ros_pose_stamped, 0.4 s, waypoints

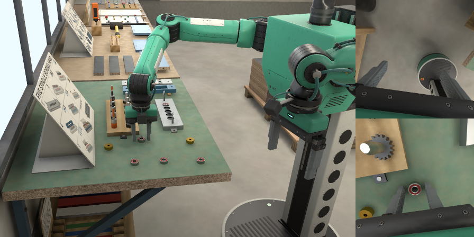R 643 -160 17, -1 0 -100, -97 24 1, 41. L 509 431 257, 0 0 -100, 0 -100 0, 110. Base. Camera 1015 911 675, -39 -80 -46, -91 42 4
right_pose: {position: {x: 0.6433, y: -0.1600, z: 0.0172}, orientation: {x: 0.617, y: -0.787, z: -0.001, w: 0.004}}
right_gripper: {position: 0.0414}
left_pose: {position: {x: 0.5088, y: 0.4310, z: 0.2574}, orientation: {x: 1.000, y: 0.000, z: -0.001, w: 0.001}}
left_gripper: {position: 0.1100}
base: {forward: 0.0000, left: 0.0000, turn_left: 0.000}

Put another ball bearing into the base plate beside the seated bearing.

right_pose: {position: {x: 0.6424, y: -0.1600, z: 0.0173}, orientation: {x: 0.617, y: -0.787, z: -0.001, w: 0.003}}
right_gripper: {position: 0.0014}
left_pose: {position: {x: 0.5086, y: 0.4310, z: 0.2574}, orientation: {x: 1.000, y: 0.000, z: 0.000, w: 0.000}}
